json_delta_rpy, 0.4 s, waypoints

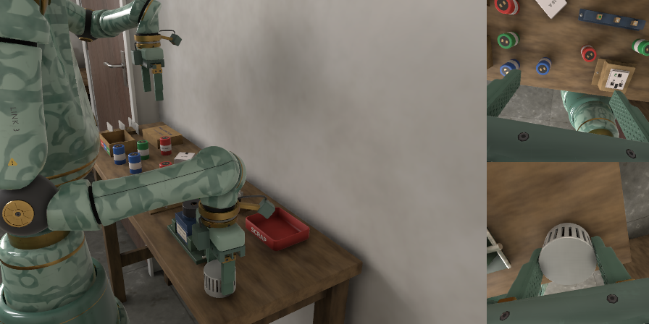R 286 -340 30, -1 0 -100, -2 -100 0, 57. L 333 208 255, 1 0 -100, 0 -100 0, 110. Camera 47 -898 510, 42 82 -39, 89 -46 0

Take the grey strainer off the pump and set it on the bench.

{"right": {"position": {"x": -0.3, "y": 0.8, "z": -6.3}, "rotation": {"roll": -0.1, "pitch": 0.0, "yaw": 0.0}, "grip": 0.43}, "left": {"position": {"x": 0.1, "y": -0.3, "z": 0.0}}}
